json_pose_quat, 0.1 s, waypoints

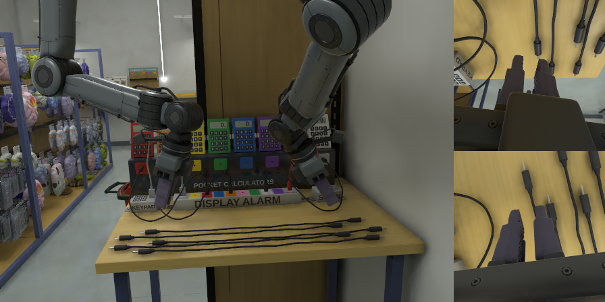R 436 -226 868, 41 -29 -86, -66 -75 -7, 16. L 117 19 882, -20 23 -95, -79 -61 2, 16. Base. Camera -306 -734 1185, 62 75 -22, 76 -65 -4
{"right": {"position": [0.436, -0.226, 0.868], "rotation": [0.062, 0.900, -0.350, 0.254], "gripper": 0.016}, "left": {"position": [0.117, 0.019, 0.882], "rotation": [0.061, -0.886, 0.436, 0.144], "gripper": 0.016}, "base": [0.000, 0.000, 0.000]}

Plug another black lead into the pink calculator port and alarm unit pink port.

{"right": {"position": [0.448, -0.242, 0.850], "rotation": [0.098, 0.901, -0.298, 0.300]}, "left": {"position": [0.117, 0.009, 0.850], "rotation": [0.078, -0.918, 0.319, 0.223]}, "base": [0.000, 0.000, 0.001]}
